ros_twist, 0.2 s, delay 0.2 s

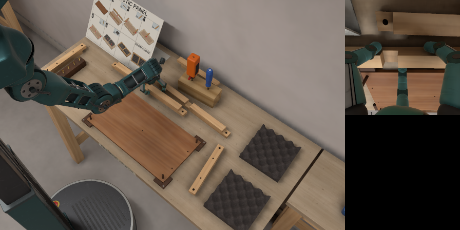R 553 123 32, 0 0 -100, -29 -96 0, 64, tips 0 -53 153, 47 27 152, -11 7 154. Base. Camera 46 -744 1351, 32 44 -84, 81 -59 0

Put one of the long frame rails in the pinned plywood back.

twist: {linear: {x: -0.046, y: -0.165, z: 0.090}, angular: {x: 0.00, y: 0.00, z: 0.00}}
gripper: {position: 0.049}
thumb: {thumb_x: 0.000, thumb_y: 0.000, thumb_z: 0.000}
index: {index_x: 0.000, index_y: 0.000, index_z: 0.000}
middle: {middle_x: 0.000, middle_y: 0.000, middle_z: 0.000}
cmd_vel: {linear: {x: 0.000, y: 0.000}, angular: {z: 0.00}}
